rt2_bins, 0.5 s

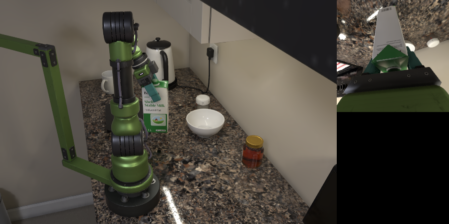R 307 88 199, 18 -39 -90, 91 42 0, 62. Camera -599 -469 763, 74 42 -52, 49 -87 -1

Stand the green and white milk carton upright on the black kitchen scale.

0 148 186 134 128 128 128 123
